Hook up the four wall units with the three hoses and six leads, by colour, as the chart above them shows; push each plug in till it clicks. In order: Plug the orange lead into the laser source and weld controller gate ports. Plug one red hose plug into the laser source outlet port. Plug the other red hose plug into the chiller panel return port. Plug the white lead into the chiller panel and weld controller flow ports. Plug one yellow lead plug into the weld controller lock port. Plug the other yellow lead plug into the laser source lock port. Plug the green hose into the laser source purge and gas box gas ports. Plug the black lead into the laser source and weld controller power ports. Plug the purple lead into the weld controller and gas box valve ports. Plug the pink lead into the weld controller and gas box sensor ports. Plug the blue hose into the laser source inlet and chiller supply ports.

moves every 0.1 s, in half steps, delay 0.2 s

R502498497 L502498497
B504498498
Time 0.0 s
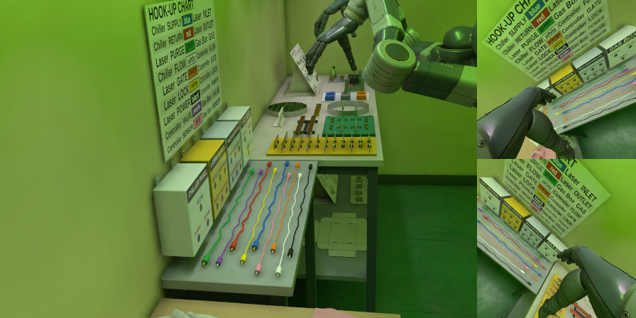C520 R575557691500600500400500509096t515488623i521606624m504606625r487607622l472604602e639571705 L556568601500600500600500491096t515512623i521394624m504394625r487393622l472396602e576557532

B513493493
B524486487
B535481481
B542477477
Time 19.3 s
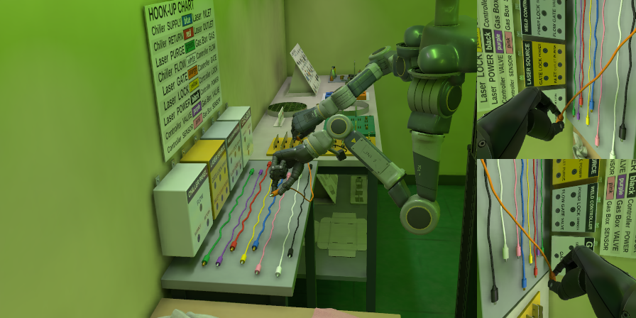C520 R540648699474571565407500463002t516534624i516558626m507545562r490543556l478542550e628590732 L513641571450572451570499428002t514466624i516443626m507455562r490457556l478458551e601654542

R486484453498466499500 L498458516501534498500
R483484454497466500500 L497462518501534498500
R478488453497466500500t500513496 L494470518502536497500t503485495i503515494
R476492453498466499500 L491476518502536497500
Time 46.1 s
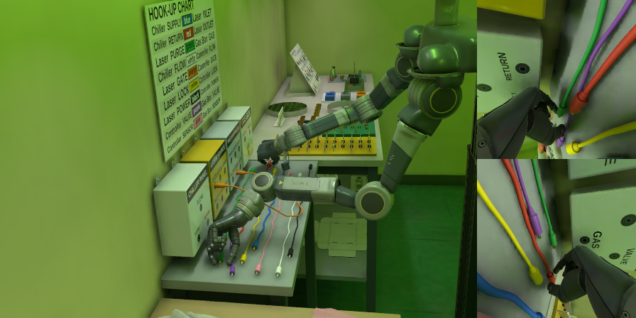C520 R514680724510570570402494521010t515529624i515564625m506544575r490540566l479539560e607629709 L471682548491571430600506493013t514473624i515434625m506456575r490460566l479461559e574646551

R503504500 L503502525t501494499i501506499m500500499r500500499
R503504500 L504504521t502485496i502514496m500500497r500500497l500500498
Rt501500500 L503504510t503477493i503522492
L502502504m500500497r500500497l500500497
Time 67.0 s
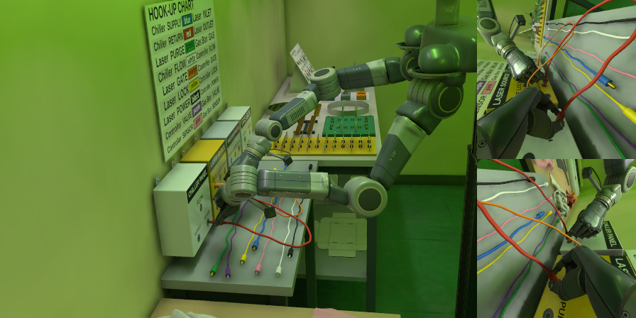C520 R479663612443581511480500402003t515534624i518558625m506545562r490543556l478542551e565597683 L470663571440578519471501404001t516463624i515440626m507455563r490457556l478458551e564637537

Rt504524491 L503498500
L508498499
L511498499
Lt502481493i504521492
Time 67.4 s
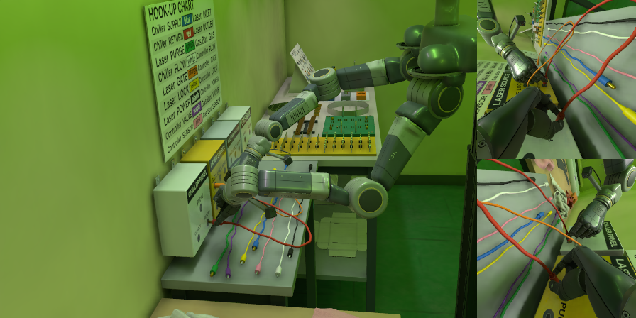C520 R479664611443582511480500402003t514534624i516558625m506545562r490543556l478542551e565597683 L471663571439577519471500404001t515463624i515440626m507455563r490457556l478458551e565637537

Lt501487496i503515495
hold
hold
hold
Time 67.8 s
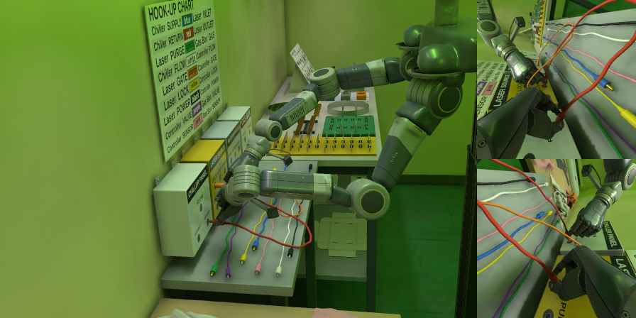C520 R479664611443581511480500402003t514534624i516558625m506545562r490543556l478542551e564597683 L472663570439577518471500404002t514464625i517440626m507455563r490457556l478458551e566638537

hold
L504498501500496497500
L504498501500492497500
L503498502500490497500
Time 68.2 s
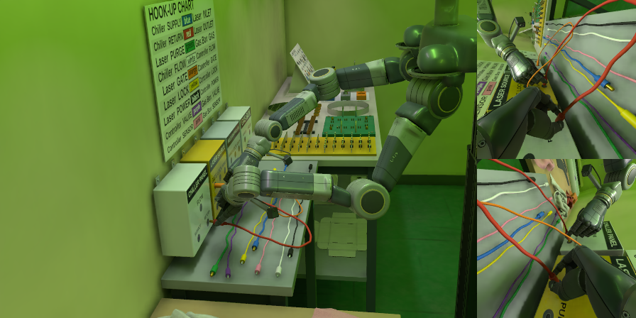C520 R479664611443581511480500402003t514534624i516558625m506545562r490543556l478542551e564597683 L472663570439577518472500404002t513464625i517440626m507455563r490457556l478458551e566638537

L503498502500490497500t503486495i501514495
L503498502498492499500
hold
hold
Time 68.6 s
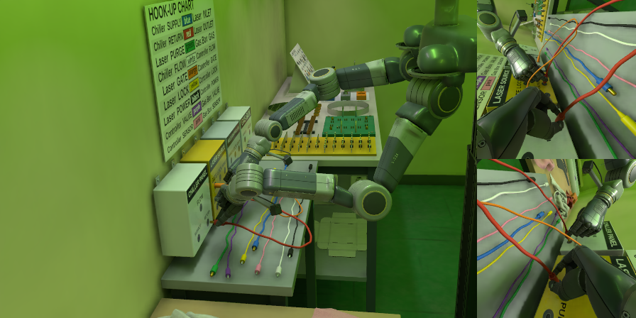C520 R479664611443581511480500402003t514534624i516558625m506545562r490543556l478542551e565597683 L472663570440579514479501402002t513465625i516440626m507455563r490457556l478458551e567639537

hold
L502498501500498500500
L503498502500494500500
L503498502500494500500
L503498502498494499500
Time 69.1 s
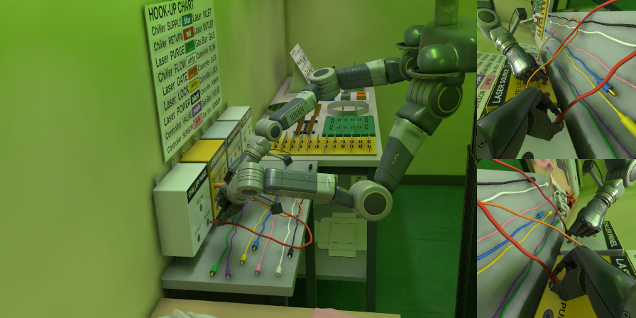C520 R479664611443581511480500402003t514534624i516558625m506545562r490543556l478542551e565597683 L472663570440579512480500402002t514465624i515440626m507455563r490457556l478458551e568640538

L502496501
L502498501500498500500t504485496
L502498501
hold
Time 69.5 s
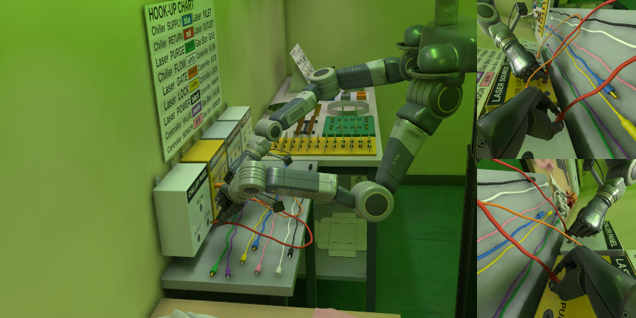C520 R479664611443581511480500402003t514534624i516558625m506545562r490543556l478542551e565597683 L472663570440580510484500401002t514465624i515440626m507455563r490457556l478458551e569640538

hold
hold
L499498502
L496500502
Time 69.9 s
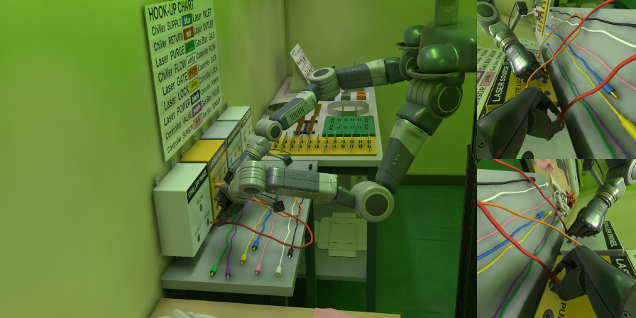C520 R479664611443581511480500402003t514534624i516558625m506545562r490543556l478542551e565597683 L472663570440579509485500401002t515465625i515440626m507455563r490457556l478458551e569641538

L493500502
L493498502
L495498504
L495498504
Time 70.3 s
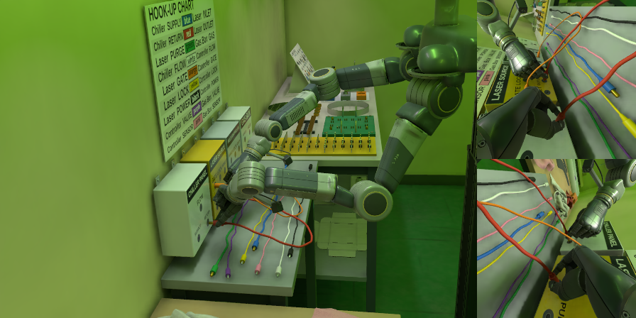C520 R479664611443581511480500402003t514534624i516558625m506545562r490543556l478542551e565597683 L471663571440579509485500401002t515465625i515440626m507455563r490457556l478458551e568640538

Lt501483494i503516495
Rt503524490 Lt500480492i503519493
Lt500478491i504521492
Lt500477490i504525490
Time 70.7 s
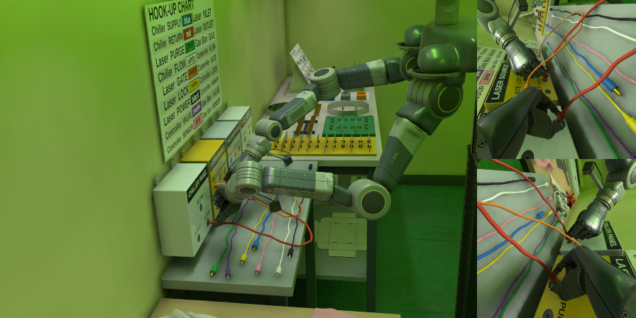C520 R479663611443581511480500402003t514534624i516558625m506545562r490543556l478542551e565597683 L470663571440580510484500401002t517465625i516440626m507455563r490457556l478458551e567639538

Lt501473488i505528487
L510500500t502477490i502525489
L518498499t503475490i501527488
L516498499t505477491i505525490
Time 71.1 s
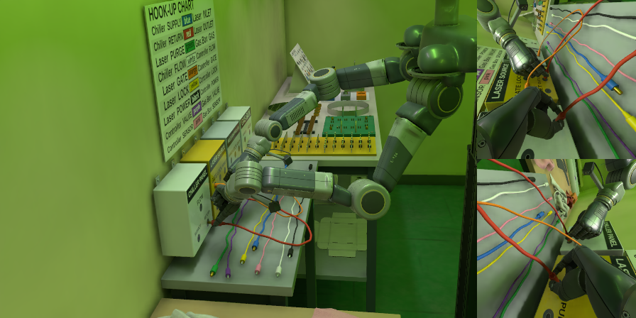C520 R479664611443581511480500402003t514534624i516558625m506545562r490543556l478542551e565597683 L470663571440579509485500401001t515463624i519440626m507455563r490457556l478458551e567639538

Lt504484495i503517494
Lt504487496i501514495
hold
hold
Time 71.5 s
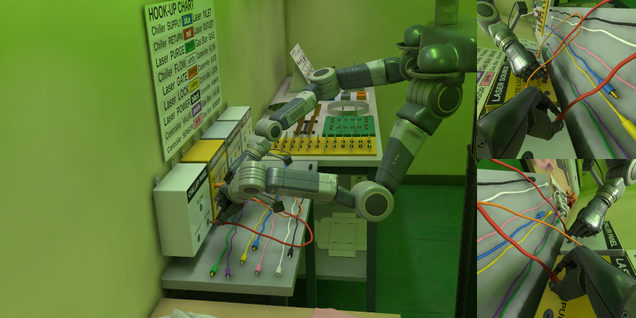C520 R479664611443581511480500402003t514534624i516558625m506545562r490543556l478542551e565597683 L472663570440579509485500401001t514464624i515440626m507455563r490457556l478458551e569641538

L498498503
L496500505
L496500505
L495498504
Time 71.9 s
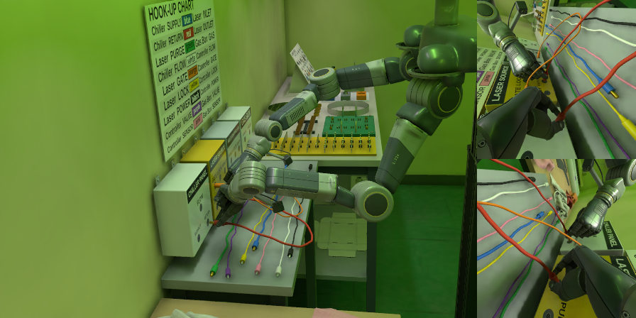C520 R479664611443581511480500402003t514534624i516558625m506545562r490543556l478542551e565597683 L472663571440579509485500401002t515465625i515440626m507455563r490457556l478458551e568640538

L493498502
L493498502
hold
Lt501484495
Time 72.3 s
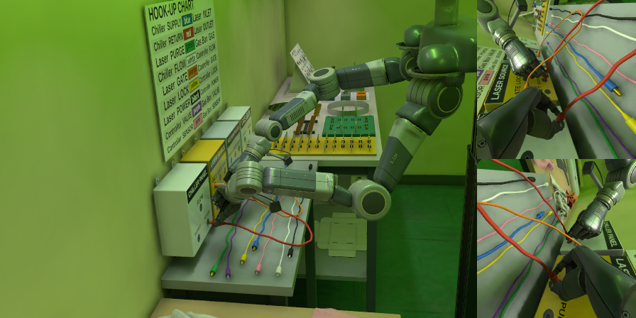C520 R479664611443581511480500402003t514534624i516558625m506545562r490543556l478542551e565597683 L470663571440580509485500401002t515464625i515440626m507455563r490457556l478458551e567639538

Lt501481493i503517494
Lt501479492i503519493
L499498502500500500500t502476490i504523491
L499496502500502497500t502474489i505525489
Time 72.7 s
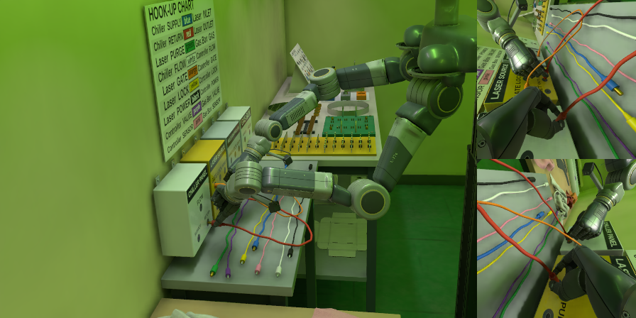C520 R479664611443581511480500402003t514534624i516558625m506545562r490543556l478542551e565597683 L470663571440580510484500401001t516464625i516440626m507455563r490457556l478458551e567639538

L498492499498502493500t502473488i504526488
L499492502497502490500
L497494500497504490500i504524489
Lt503482492i503519491
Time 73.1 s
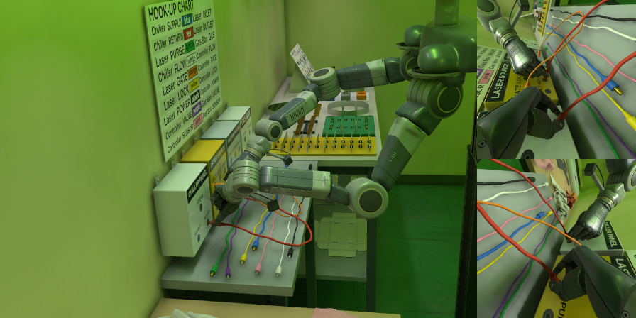C520 R479664611443581511480500402003t514534624i516558625m506545562r490543556l478542551e565597683 L470663571443581510484500401000t515462624i516442625m507455563r490457556l478458551e565638538

L503496500t500504503i498497502m499501512r500503510l501503509
Lt501502502i499499502
Lt501500501i500501501
R504498501 Lt501498499i501504499
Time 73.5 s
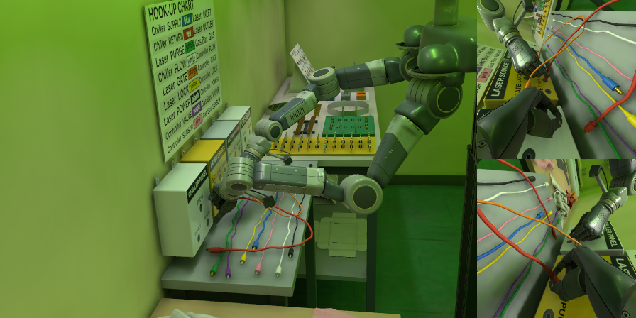C520 R479664611443581511480500402003t514534624i516558625m506545562r490543556l478542551e565597683 L469662571446584510482500402000t514457623i517447624m506456565r490458558l478459553e562635538

Lt501487496i502513495m500500498r500499499l500500499
Lt503478491i504521490m501500497r500500497l500500497
R502498501 Lt503474489i504524488m501500497r500500497l501500497
Lt504477488i505523488m500500497r500500497l501499497
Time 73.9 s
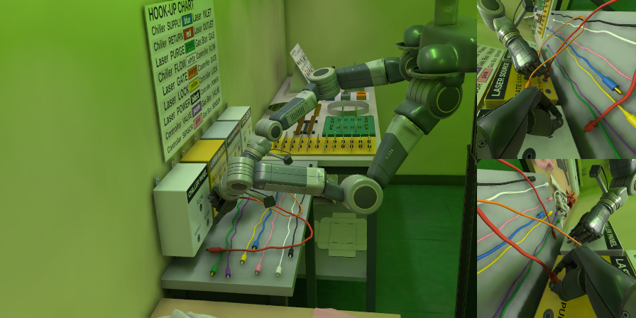C520 R479664611443581511480500402003t514534624i516558625m506545562r490543556l478542551e565596683 L469662571446584510482500402000t515458624i517448625m506456574r490460565l479461559e562635538

Rt503524490i504476489 Lt503479490i504521490m500500497r500500497l501499497
R497500500500500503500t505533484i507468482 L498502503502500507500t503488494i503512494m500500497r500500497
R491502498502500507500t505534483i506467481 L494506505503500515500t502498498i501503499m500500497r500500497l500500498
R487500500501500508500i506467481 L492504504502500514500t501501499i500500499m500500497r500499497l500500498
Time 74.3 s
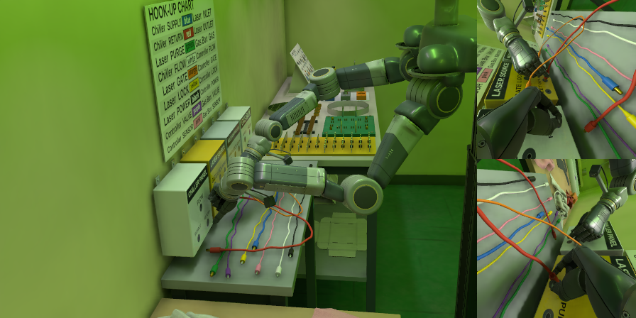C520 R479664611443581511480500402003t514534624i517558625m506545562r490543556l478542551e565596683 L469662571446584510482500402000t513456623i517448625m506456570r490460561l479460555e562635538

R485498506 L490502503i498500500m500500497r500499498l500499499
R487500507 L490502503m500500499r500498500l500499500
R483500509 L489502501m500500501r500499501l500500501
R480500512 L489502501t500503501i500501501m500500509r500501508l500502507
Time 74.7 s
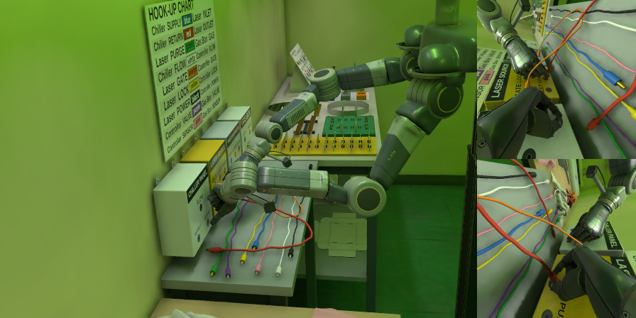C520 R478664611440579512480500402002t515534624i516558625m506545562r490543556l478542551e564598682 L467663572440579511482500402000t514458623i518446625m506456566r490459558l479460553e564637538

R476500514 L486502502500500500500
R473500515 L482504504
R469500517 L481506505t501500500
R468502518 L479506507i500501500
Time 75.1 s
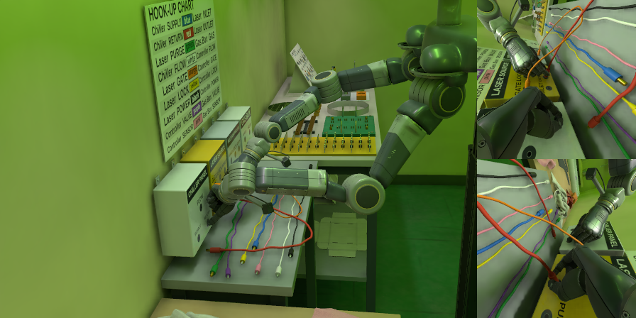C520 R477664611440580511481500402002t517534624i516558625m506545562r490543556l478542551e565599681 L466663571439578512482500402000t514460623i517446626m506457573r491460564l480462557e562635539

R467502520t501534483 L477508507t501498501
Lt501493498i501511496m500500499r500500499l499499501
Lt502480491i504525488m500500497r500500497l499499499
Lt504468481i507536478l499500498
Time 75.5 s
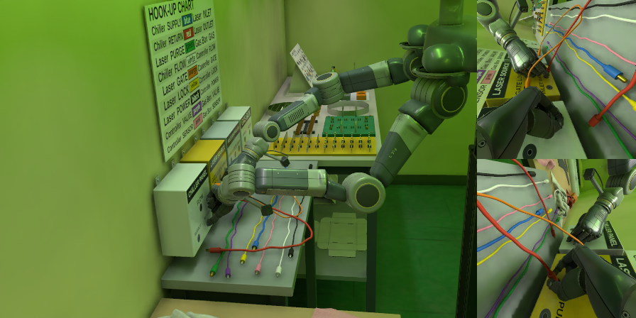C520 R476664611440580511482500402002t520534623i516558625m506545562r490543556l478542551e565601680 L465663571438577513481501402000t515461624i517447626m506456574r491460566l480462558e562635539

Lt503472484i507530482m500500497r500500497l499500497
Lt502481490i505521489m500500497r500500497l499499498
R471502521 Lt500490495i503513494m500500497r500500497l500499498
R470500522 Lt499498499i501503499m500500497r500500497l499499498
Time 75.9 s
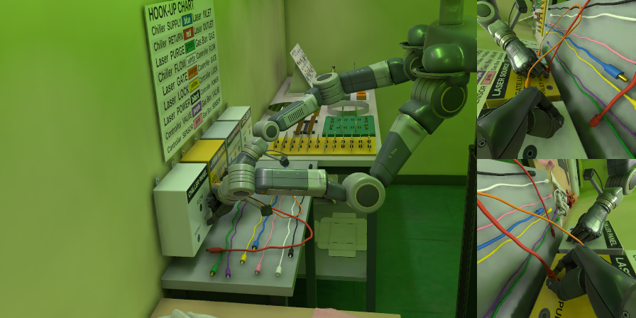C520 R476664611440579511482500402002t521535623i516558625m506545562r490543556l478542551e565601680 L465662571437577513480500402000t516459623i517451625m506456571r491460562l480462555e562635539

R469498524 Lt499502500i499499500m500500497r500500497l498499498
Lt498502500m500500497r500499498l497499500
R474502520 Lt499493497i500509496m500500499r500498500l498499502
Lt500480490i504523488r500498501
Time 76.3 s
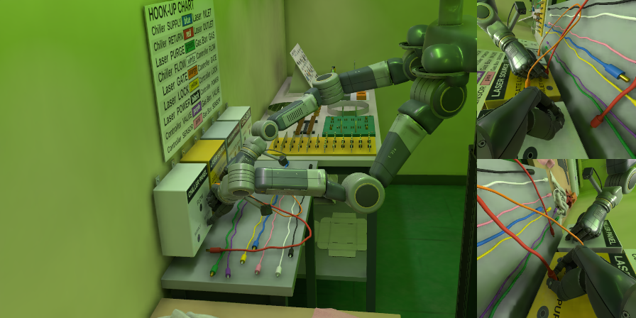C520 R475663612440579511482499402002t521535623i516559625m506545562r490543556l478542550e565601680 L465662572437577513480500402000t517460622i519449625m506456567r491460558l480460552e562635539

Lt502471483i506531480m500500499r500498500l498499501
Lt501479489i505523487m500500497r500500497l498499498
Lt501489494i504514493r500500497
R479502517 L486506502t500498498i503505498m500500497r500500497l499499498
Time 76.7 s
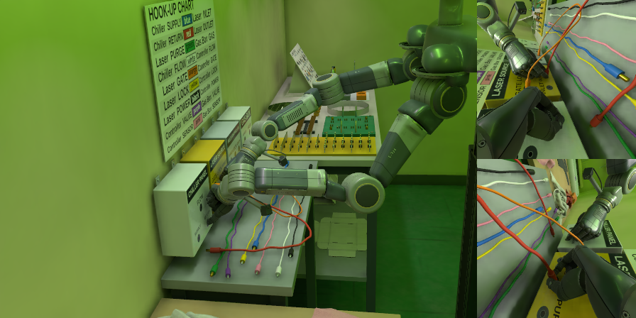C520 R475663612440579511482499402002t521535623i516559625m506545562r490543556l478542550e565601680 L465662572437577513480500402000t516459621i517451624m506456566r491458558l479459552e561635539

R489502511t499530486i506469484 L494504501t499505501i502498501r501500498l499499499
R498504506t499514495i502485494 L502502501t499507501i501495502m500500499r501500500l499500500
R506504499t501500500i500501500e494484501 L509500502t499512502i499487503m500501506r501502503l500501503
R507504501t500499500i500502500 L510498500t499514502i497482502m500500508r499501509l501503507
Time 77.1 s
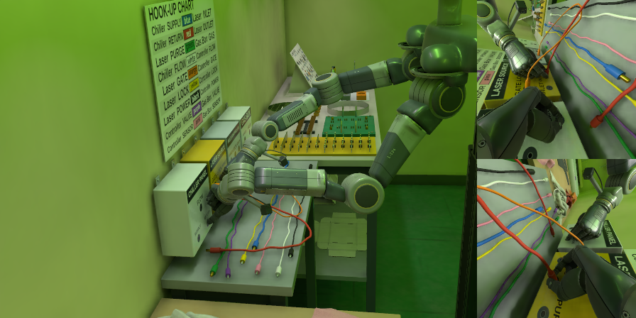C520 R475663612440579511482499402002t521535623i516559625m506545562r490543556l478542551e565600680 L465663572438577512481500402000t516461621i519450625m506456562r492458555l478458549e562636539

R507502501t501498500i500503500 Li497485500m500500507r499501507l500502508
R517490498t501497500i500503500 L512490501t500505501i498492499m500500506l500501507
R529472495t501497500i500503500 L517482501t500501501m500500505r500500502l500500505
R528474496t500497500i500502500e504486518 L517484498t500499501m500500502r500500502l500500503
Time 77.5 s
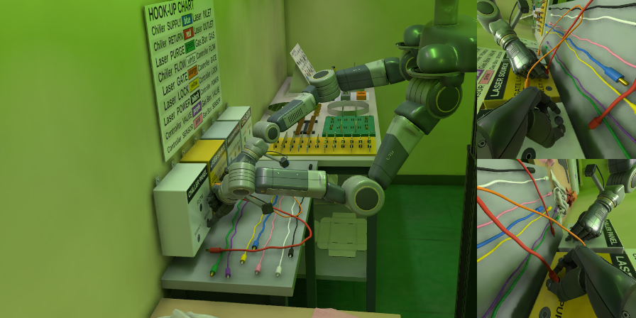C520 R475664612440579512480500402006t521533624i516562625m506545562r490543556l478542551e564598681 L466663572439578512481500402015t514475623i516433627m506456569r492460562l479461555e563637539

Rt498498500m500500502r500499502l500499501e508526509 Lt500498501i499500500m500500502r499500503l500500502
R506498499t496498500i500501500m500499507r500498506l501498505e513550503
Rt495499500i499502500m500499505r500499504l500499504e515556497
Rt496499501m500499507r500497504l501498504e516556492 L503498502t501499500l500500499
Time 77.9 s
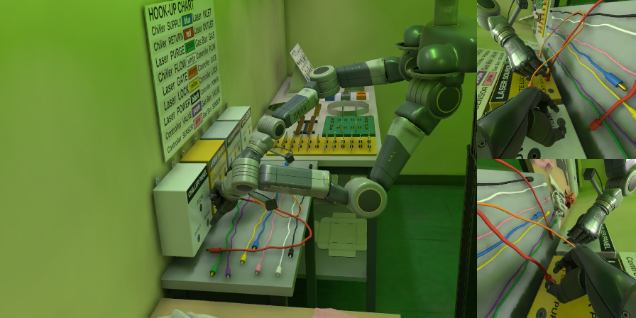C520 R480660611439579512480500402011t521529624i516564625m506545563r490543556l478542551e565596685 L469661571439579511482500402017t514475624i515430626m507457573r491460565l478461560e565638538

Rm500500505r500498504l500499504e516554489
Rm500500505l501499504e515554484
Rt499500500e516550482 Lt500499500l501500500
Rm500500502r500500502e517548478
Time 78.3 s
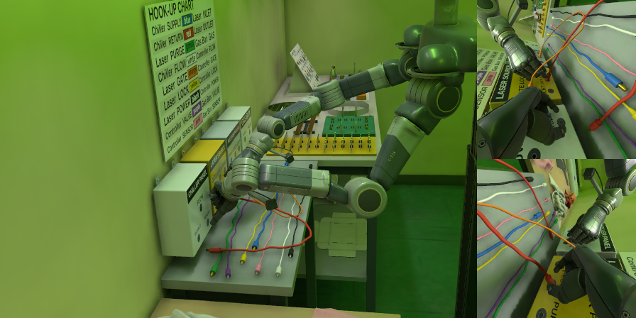C520 R480660611440579512480500402012t516528624i515567625m506543571r490540562l479539556e569608684 L469661571440579511482500402016t515474624i515430626m507457575r491460566l478461560e565638538

Rl500500501e517544475
Rr500501501e516540472
Rr500501501e516538469
R512496501e520538475 L507496501t500496500i501507500
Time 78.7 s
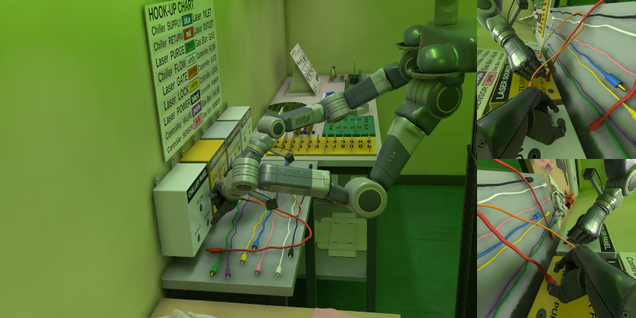C520 R480660611440579512480500402012t515528624i515567625m506543574r490539565l479539559e573619680 L469660571440579511482500402015t515473624i515430626m507457575r491460566l479461560e565638538

R544488506t500507499i501494499m500500499r500500499l500500499e532540502 L522484497t500490500
R575476515500500503500t500501500i500498500m500500501r499500500l501500500 L539476492i501507500
R585470533502500504500t501509498i501492498m500500499r500500499l500500499 L557478488502500501500t500496500i500505500
R581470552502502504500t500498501i500501501m500500501r500500501l500500501 L566482483503502502500t500501500i500502500
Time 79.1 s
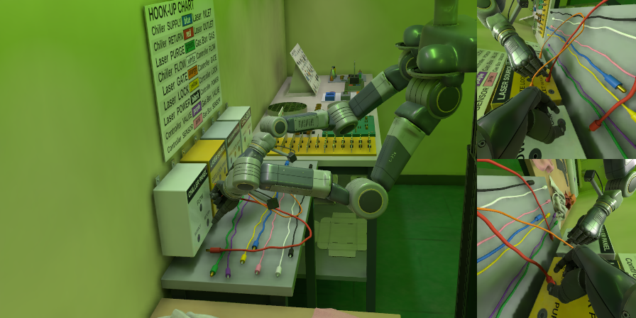C520 R484659611440579512480500402011t515529624i515566625m506543574r490540566l479539559e579628677 L470659571440579511482500402008t515469624i515435627m507457575r491460566l479461560e566638538

R565466570500502503500 L566488473503502502500t501492497i502512496m500500498r499500499l500500499
R549462581500500503500t499495501i499504501 L553494465504502501500t500498500i500502499m499500500r499500500l500501500
R538460585t500498500 L519508462506502502500t500493498i501509497m500500499r499500499l500500499
R534460587502500501500 L487520465506502505500t501486495i502515494m500500497r500500497l500500498
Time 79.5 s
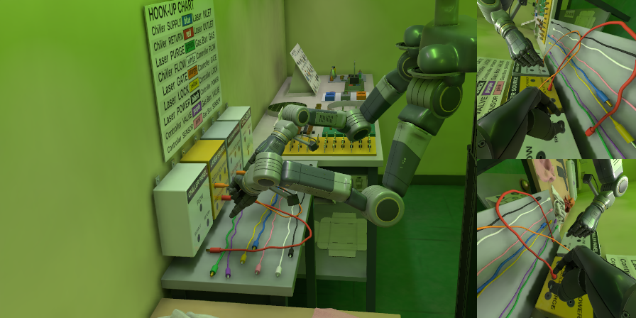C520 R500652622437577513480499402007t515531624i516563625m507543574r490540566l478539560e592637686 L484655567438578513481501402000t515464624i516442626m507457574r490460566l479461559e576645537

R528458588502500504500e537496541 L468530483505502504500t503477489i505525488l501500497
R525458588 L462534501503502502500t502484493i503517492m500500497r500500497l501499497
R525460588502500501500 L461534511t501493497i502507497m500500497r500500497
R524460587500500503500 L463532512t500507502i499492503m500500504r500500503l500500503
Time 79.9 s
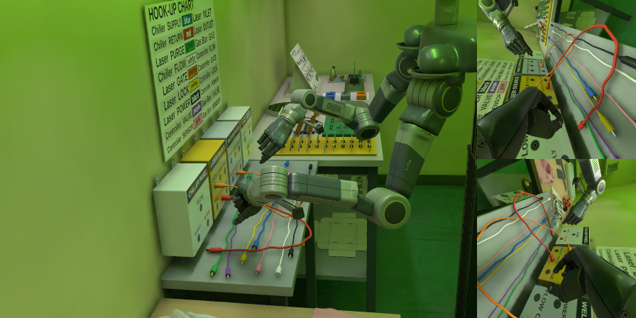C520 R507643641435575513480499402010t515529624i515565625m507543574r490540566l478539560e602638694 L482659560437575517479505402000t515458622i517449623m506457571r490460563l479461557e577645536

R523460584502500504500 L466532511i498492503r500500502l500500502
R520464576 L467530510i498493502r500500502
R508472555502502504500 L471524508502500501500t499502500i499498500r500500502l500500501
R497482533 L481518505
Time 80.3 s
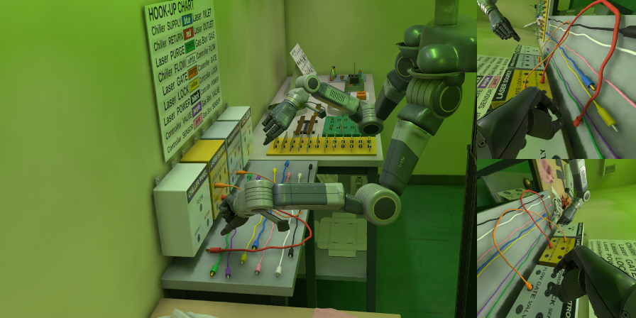C520 R512634660433573514480500402010t515529624i515565625m507543574r490540566l478539560e609637701 L474667562436575518479506402000t515462624i517443626m506457573r490460564l479460558e571642536

R496490515 L490508503t500499500i500501500
R499496504 Li500501500l501501501
Lr500499500
hold
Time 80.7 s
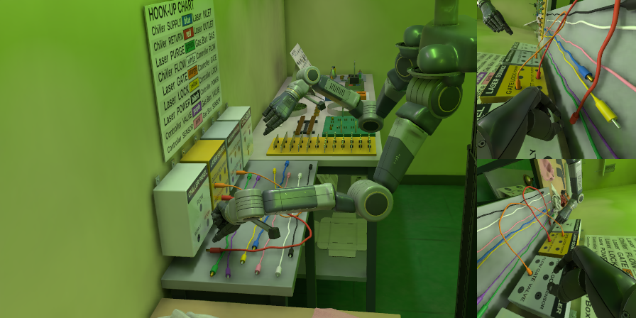C520 R512630669432571515479500402010t515529624i515565625m507543574r490540566l478539560e610635704 L469672564436575519479506403000t515464624i516442626m506457575r490460566l479460559e567639537

hold
hold
Lt500499500i500501499
R501500498
Li500501500
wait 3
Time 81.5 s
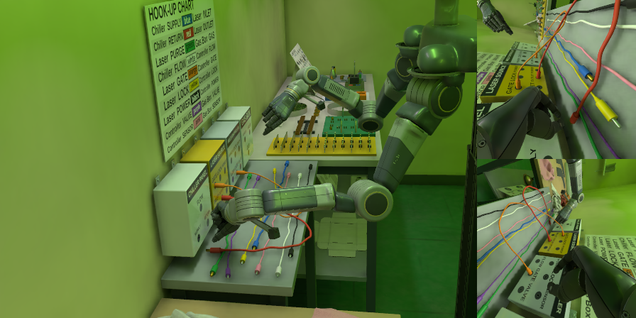C520 R511630669432571515479500402010t515529624i515565625m507543574r490540566l478539560e610635704 L469671564436575519479506402000t515463624i516443626m506457575r490460566l479461560e568639537

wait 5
L503514500
L503528500t500505501i499496500
L503526502t500509501i499492500
L503518502t500508500
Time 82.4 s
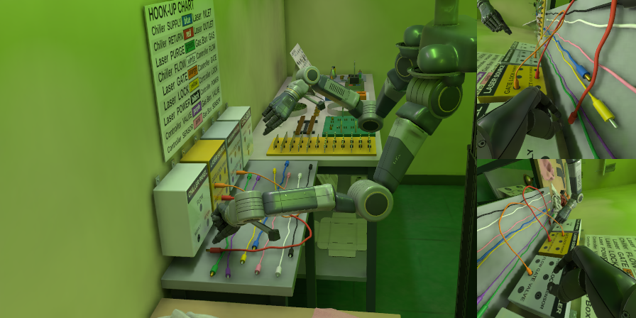C520 R512630669432571515479500402010t515529624i515565625m507543574r490540566l478539560e610635704 L469674564436575519479506402000t515463624i516444626m506457575r490460566l479461560e568639537

L503510500
hold
hold
L503502500
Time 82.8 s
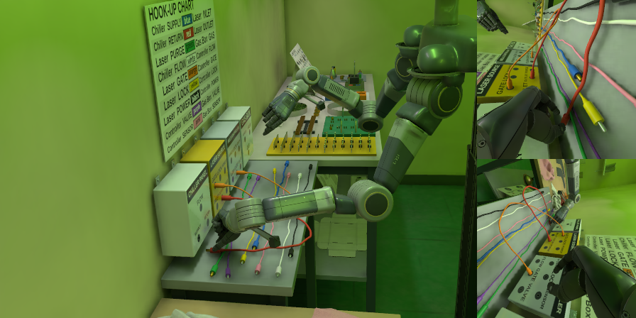C520 R511630669432571515479500402010t515529624i515565625m507543574r490540566l478539560e610635704 L469678564436575519479506402009t515471624i515436626m506457575r490460566l479461560e568640538

L502508501
L502514501
L503516500
L503516500
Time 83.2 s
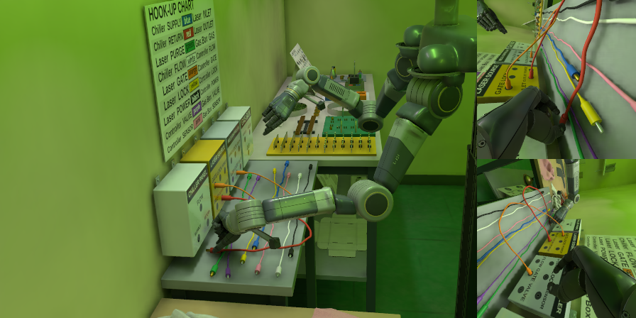C520 R512630669432571515479500402010t515529624i515565625m507543574r490540566l478539560e610635704 L469679564436575519479506402010t515471624i515436626m506457575r490460566l479461560e568640538

L503510500
hold
hold
Lt502496501i501505500
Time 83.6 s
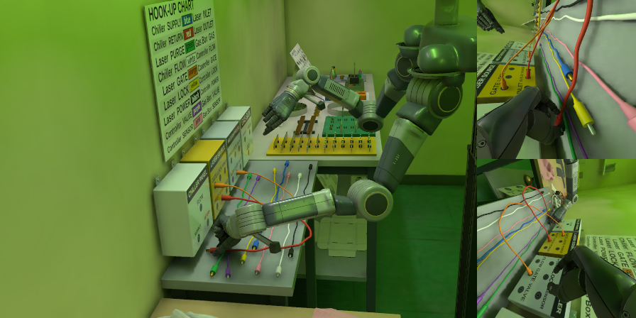C520 R512630669432571515479500402010t515529624i515565625m507543574r490540566l478539560e610635704 L469682564436574519479506402009t513471624i515436626m506457575r490460566l479461560e568640538

Li501506500
Lt502495500i501506500
Lt502493500i501507500
Lt502489497i501510497m500500499r500500499l500500499
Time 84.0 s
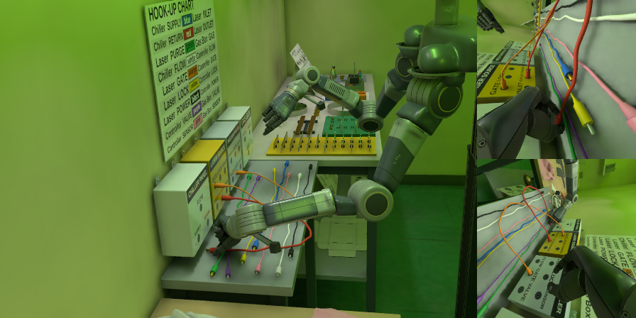C520 R512630669432571515479500402010t515529624i515565625m507543574r490540566l478539560e610635704 L469681564436574519479506402006t513469625i516440626m506457575r490460566l479461560e568640538

Lt504480493i503519492m500500497r500500497l500500498
Lt505473489i505526487l500500497
Li505525488m500500497r500500497
Lt505473489i505526488m500500497r500500497l501499497
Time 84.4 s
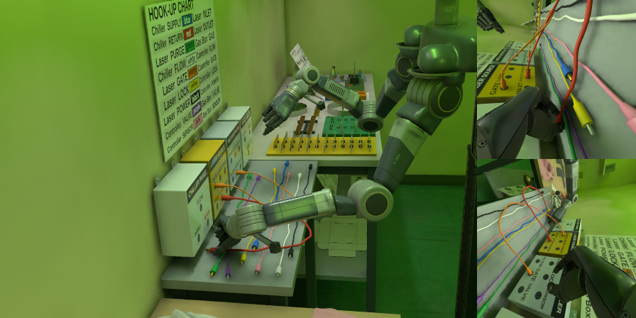C520 R512630669432571515479500402010t515529624i515565625m507543574r490540566l478539560e610635704 L469682564436574519479506402003t513467625i516442626m506456573r490460564l479461558e568640538

Lm500500497r500500497
Lm500500497r500500497l501499498
L503498500m500500497r500500497l500500498
L510486497
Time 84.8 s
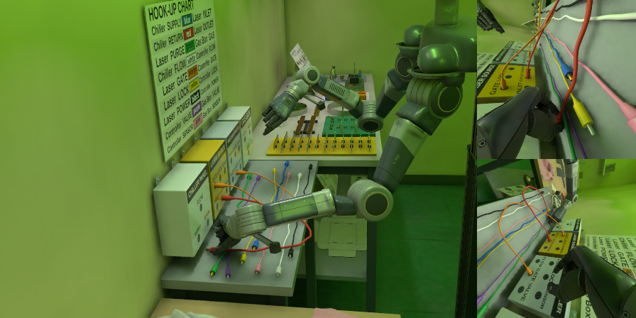C520 R512630669432571515479500402010t515529624i515565625m507543574r490540566l478539560e610635704 L469682564436574519479506402002t513466624i516442626m506456569r490460561l479460555e568640538

L518470496497500500500t504476491i504523490m500500497r500499497l500500498
L520456500t504484495i503516494m500500497l500499498
L519448505497500500500t503487496i501513495m500500497
L517444511497500500500i501513495m500499498r499499499l500499499
